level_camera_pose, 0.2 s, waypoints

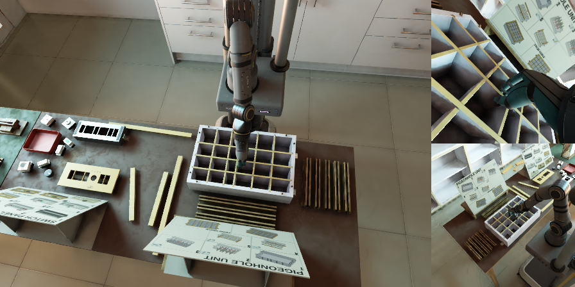R 28 1007 449, -1 100 -2, -16 -2 -99, 1, tips 14 33 105, 17 47 105, 5 47 105. Base. Camera 1079, -7 88 47, 100 8 0
R507752362499600498484498401001t500500500i500500500m500500500 B500500500

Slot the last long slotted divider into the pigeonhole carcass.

R507752362499600498484498401003m501502500
